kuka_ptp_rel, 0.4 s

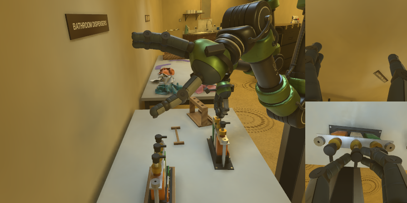R joints -31 -24 130 36 -90 114, 261 -43 222, 2 -2 -100, 19 -98 3, 17, tips 0 -18 145, 12 16 146, -12 16 146. L joints 35 3 141 -11 -86 -46, 512 495 559, 96 28 -8, -25 64 -73, 126, tips 0 75 145, 12 -74 147, -12 -74 147. Torso joints 827. Base. Camera 461 867 653, 12 -92 -37, -99 -10 -7

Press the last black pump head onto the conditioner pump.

R: PTP_REL {A1 -0.09, A2 -0.18, A3 -1.55, A4 0.00, A5 1.45, A6 -0.93}
R: GRIP(1.8)
